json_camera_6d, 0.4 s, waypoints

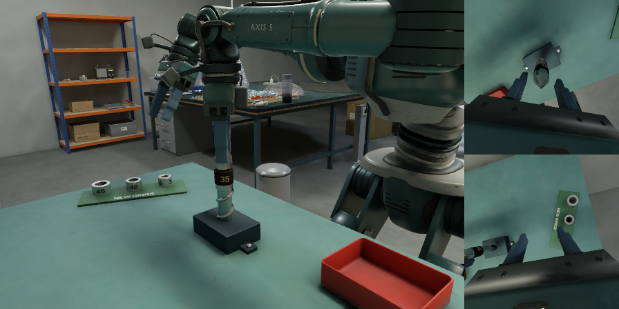R -164 -93 760, -37 93 -3, -60 -21 77, 59. L -16 -7 596, 3 96 28, 7 -28 96, 55. Base. Camera 333, -3 -96 -28
{"right": {"position": [-0.164, -0.093, 0.760], "rotation": [-0.708, -0.303, -0.637, -0.602, -0.212, 0.770], "gripper": 0.059}, "left": {"position": [-0.016, -0.007, 0.596], "rotation": [-0.997, 0.009, 0.074, 0.069, -0.280, 0.958], "gripper": 0.055}, "base": [0.000, 0.000, 0.000]}

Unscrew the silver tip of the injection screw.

{"right": {"position": [-0.164, -0.093, 0.760], "rotation": [-0.708, -0.303, -0.637, -0.602, -0.212, 0.770], "gripper": 0.059}, "left": {"position": [-0.015, 0.014, 0.602], "rotation": [-0.997, 0.008, 0.073, 0.068, -0.280, 0.958], "gripper": 0.055}, "base": [0.000, 0.000, 0.000]}
